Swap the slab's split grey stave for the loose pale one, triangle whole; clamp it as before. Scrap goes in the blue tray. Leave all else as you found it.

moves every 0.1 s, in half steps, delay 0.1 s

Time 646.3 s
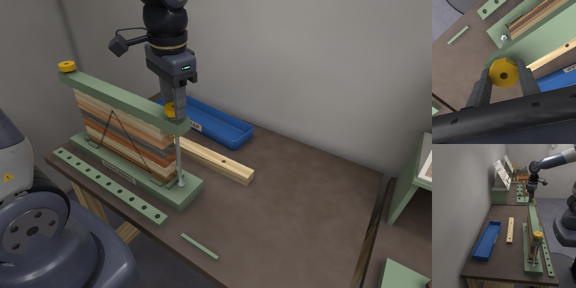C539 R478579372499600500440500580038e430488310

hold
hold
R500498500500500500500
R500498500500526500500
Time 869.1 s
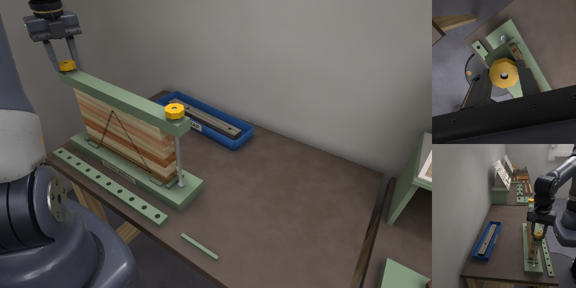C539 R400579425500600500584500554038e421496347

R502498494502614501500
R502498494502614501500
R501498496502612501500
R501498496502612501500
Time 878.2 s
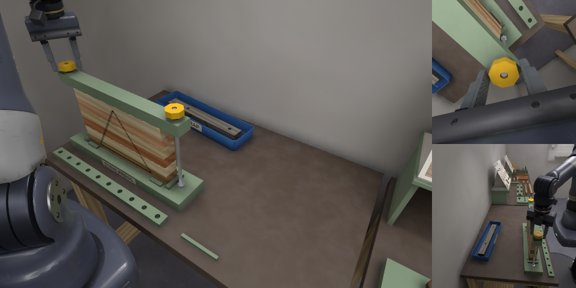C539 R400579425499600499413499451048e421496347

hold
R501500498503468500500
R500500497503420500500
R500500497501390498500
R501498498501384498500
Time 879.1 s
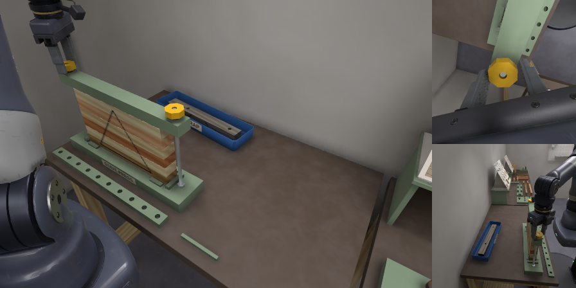C539 R400579425500600500511500401048e421496347

R501498498500384500500
R501498498500382500500
R501498498498380499500
R501498498498380499500
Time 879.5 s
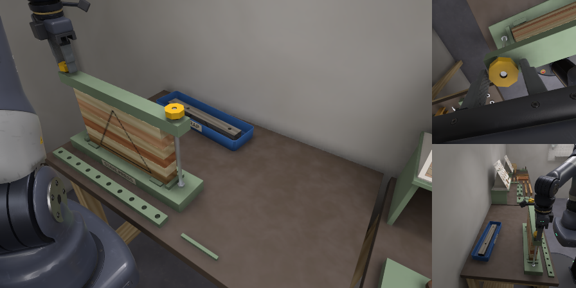C539 R400579425500600500590501456048e421496347

R501500498500384500500
R502500497501384498500
R502498497501380498500
R501498498500382500500
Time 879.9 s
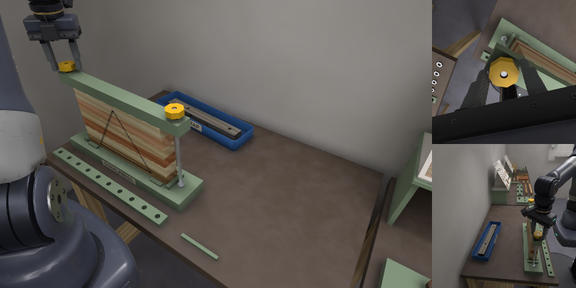C539 R400579425500600501591500542048e421496346

R501498498498382499500
R501498498500380497500
R501498498501382498500
R501500498500382500500
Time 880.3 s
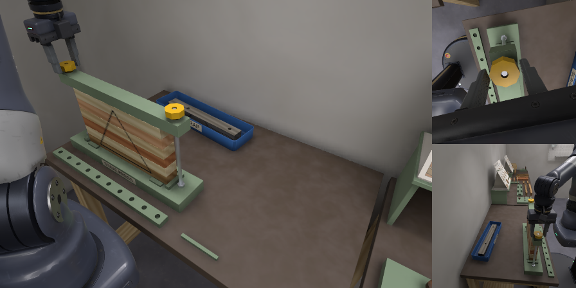C539 R400579425500600500535500594048e421496347

R501500498500384500500
R501498498500384500500
R501498498501382498500
R501498498501380498500
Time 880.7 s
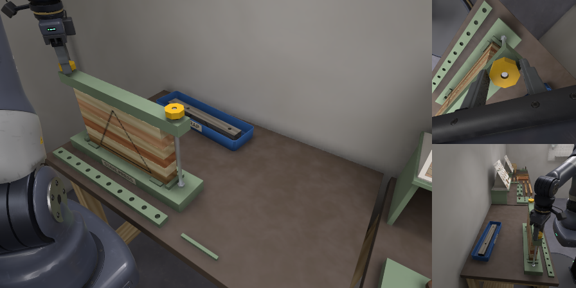C539 R400579425499600500450500587048e421496347

R501498498500404500500
R501498498500434500460
R501500498500462500460
R500500497500486500460
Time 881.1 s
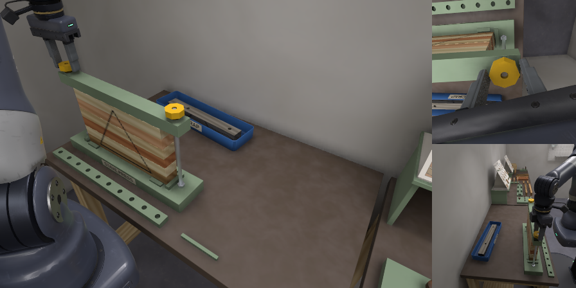C539 R400579425499600500405499533042e421496347

R502500497500498500490
R502500497500500500490
R502500497500530500490
R502500497500576500500
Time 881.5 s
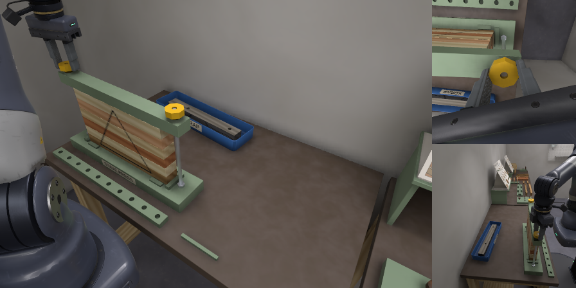C539 R400579425499600500403499526038e421496347

R502500497500604500500
R502500497500612500500
R502500497502612501500
R502500497502614501500
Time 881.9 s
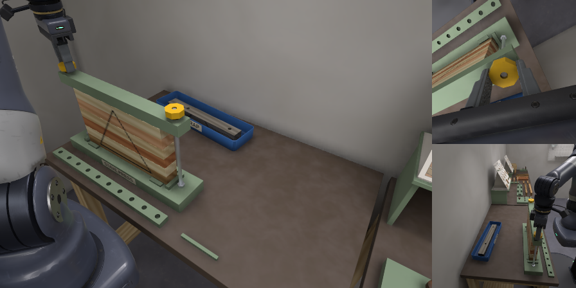C539 R400579425500600500441500581038e421496347

R502500497502614501500
R502500497502614501500
R502500497502614501500
R502500497502612501500
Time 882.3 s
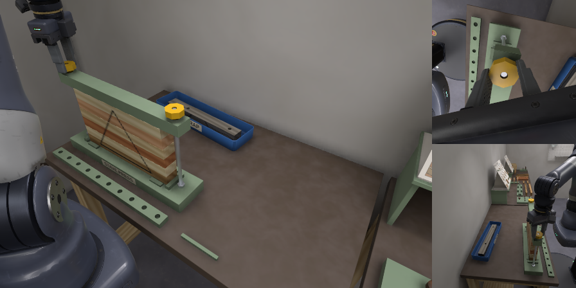C539 R400579425500600500532500595038e421496347

R501500496502616501500
R501500496502614501500
R501500496502586501500
R501500496502538501500
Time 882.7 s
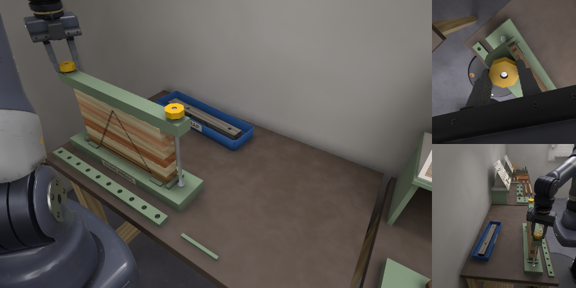C539 R400579425500600500588500548038e421496347

hold
R501500496502502501500
hold
R501500496502508501500
R501500496502520501500
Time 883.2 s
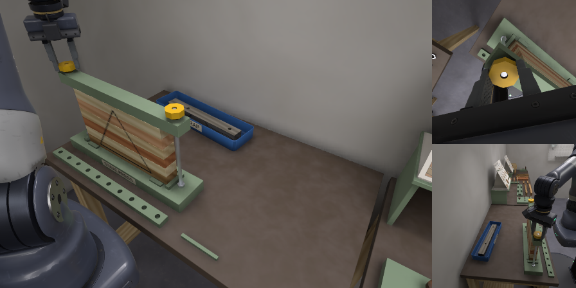C539 R400579425500600500594500533038e421496347

R501500496502526501500
R501500496502528501500
R501500496502528501500
R501500496502528501500
